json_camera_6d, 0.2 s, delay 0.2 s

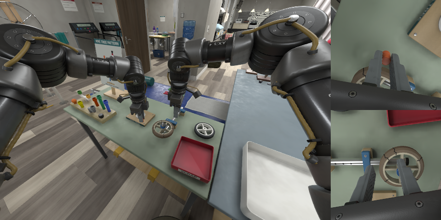R 59 13 561, 1 78 63, -31 60 -74, 36. L -130 48 608, 0 78 63, 17 -62 76, 14. Base. Head -3 39. Camera 551, 0 -78 -63
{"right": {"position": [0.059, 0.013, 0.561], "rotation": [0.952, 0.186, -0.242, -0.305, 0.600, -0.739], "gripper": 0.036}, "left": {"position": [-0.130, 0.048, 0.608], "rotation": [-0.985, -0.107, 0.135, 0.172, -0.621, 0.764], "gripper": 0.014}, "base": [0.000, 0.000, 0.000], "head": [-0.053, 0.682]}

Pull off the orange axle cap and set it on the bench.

{"right": {"position": [-0.011, 0.047, 0.583], "rotation": [0.863, 0.317, -0.394, -0.506, 0.546, -0.668], "gripper": 0.036}, "left": {"position": [-0.215, 0.083, 0.654], "rotation": [-0.945, -0.203, 0.256, 0.326, -0.597, 0.733], "gripper": 0.000}, "base": [0.000, 0.000, 0.000], "head": [-0.052, 0.682]}
